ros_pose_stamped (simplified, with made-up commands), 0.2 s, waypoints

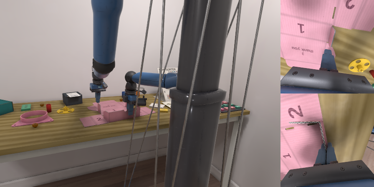R 388 -27 820, 4 0 -100, -100 -1 -4, 7. L 603 108 857, 14 1 -99, -2 100 0, 0. Base. Camera -452 419 1194, 82 -51 -25, -52 -86 3
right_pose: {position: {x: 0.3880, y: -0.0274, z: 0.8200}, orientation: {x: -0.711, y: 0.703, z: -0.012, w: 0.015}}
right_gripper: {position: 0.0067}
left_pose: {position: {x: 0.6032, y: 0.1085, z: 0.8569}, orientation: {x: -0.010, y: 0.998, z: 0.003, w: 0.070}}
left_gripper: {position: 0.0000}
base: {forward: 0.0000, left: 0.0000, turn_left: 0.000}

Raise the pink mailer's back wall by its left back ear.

right_pose: {position: {x: 0.3872, y: -0.0280, z: 0.8138}, orientation: {x: -0.714, y: 0.700, z: -0.011, w: 0.013}}
right_gripper: {position: 0.0000}
left_pose: {position: {x: 0.6118, y: 0.1088, z: 0.8306}, orientation: {x: -0.007, y: 0.998, z: 0.002, w: 0.070}}
base: {forward: 0.0001, left: 0.0000, turn_left: 0.000}
